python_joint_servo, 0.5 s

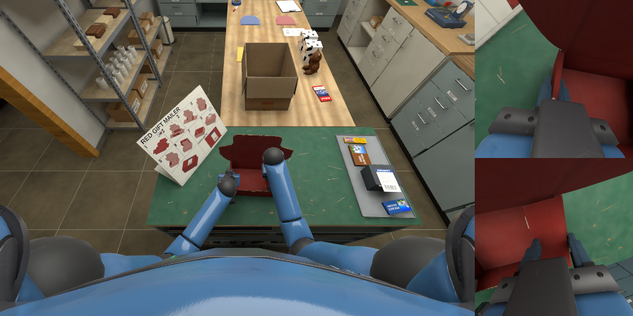R joints -13 4 102 -13 -102 13, 471 -170 78, 12 -19 -97, -5 -98 19, 56. L joints -31 -3 93 -23 -55 36, 512 34 32, 66 -3 -75, -4 -100 0, 13. Torso joints 838. Base. Head 0 58. Camera 96 1 849, 53 0 -85, 0 -100 0
right.servo_j([-0.235, 0.067, 1.785, -0.220, -1.774, 0.225])
right.gripper.move(0.056)
left.servo_j([-0.547, -0.049, 1.616, -0.394, -0.953, 0.632])
left.gripper.move(0.013)
torso.move(0.838)
base.move(0.000, 0.000, 0.000)
head.move(0.000, 1.013)

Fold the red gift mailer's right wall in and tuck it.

right.servo_j([-0.188, 0.058, 1.781, -0.203, -1.741, 0.187])
right.gripper.move(0.061)
left.servo_j([-0.553, -0.047, 1.577, -0.432, -0.909, 0.678])
left.gripper.move(0.000)
